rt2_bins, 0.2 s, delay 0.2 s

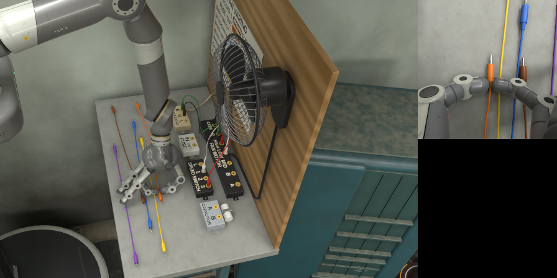R 492 -111 5, -12 -38 -92, -99 13 8, 4, tips 0 -10 157, 30 119 162, 0 17 160, -30 121 160. Base. Camera 222 -960 1211, 30 61 -73, 93 -37 7

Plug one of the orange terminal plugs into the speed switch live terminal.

0 128 128 137 128 128 128 255 128 128 129 128 124 130 128 128 128 128 125 130 128 128 128
